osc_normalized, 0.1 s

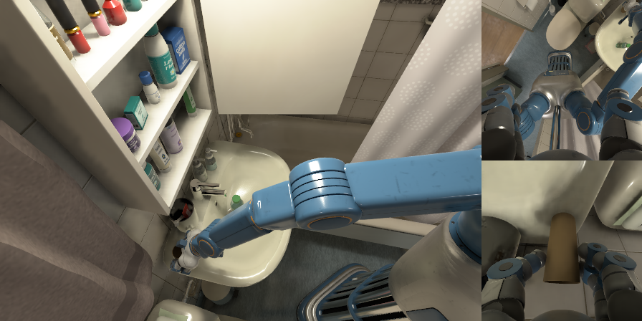R 586 -536 975, 46 -36 -81, 64 77 3, 39, tips 0 -31 116, 15 29 117, -15 30 118. L 307 -46 1602, 0 0 -100, 0 -100 0, 115, tips 0 72 116, 15 -71 117, -15 -71 117. Camera 513 -250 1731, -28 -52 -81, -85 53 -5

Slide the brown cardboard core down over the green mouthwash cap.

[-0.009, 0.005, 0.029, 0.000, 0.000, 0.000, 0.39, 0.000, 0.000, 0.000, 0.000, 0.000, 0.000, 0.000, 0.000, 0.000, 0.000, 0.000, 0.000, 0.000, 0.000, 0.000, -1.00, 0.000, 0.000, 0.000, 0.000, 0.000, 0.000, 0.000, 0.000, 0.000]
